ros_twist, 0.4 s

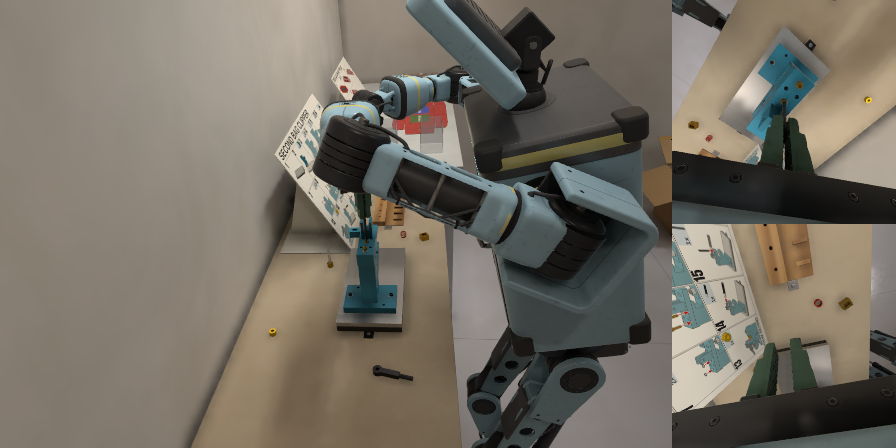R 367 -409 222, 0 0 -100, -100 0 0, 16. L 355 -73 283, 1 -1 -100, 90 44 0, 5. Base. Camera 216 900 851, 18 -84 -52, -98 -14 -11

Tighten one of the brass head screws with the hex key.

right_twist: {linear: {x: 0.000, y: 0.000, z: 0.000}, angular: {x: 0.00, y: 0.00, z: 0.00}}
right_gripper: {position: 0.016}
left_twist: {linear: {x: 0.000, y: -0.001, z: 0.000}, angular: {x: 0.00, y: -0.02, z: -1.95}}
left_gripper: {position: 0.000}
cmd_vel: {linear: {x: 0.000, y: 0.000}, angular: {z: 0.000}}
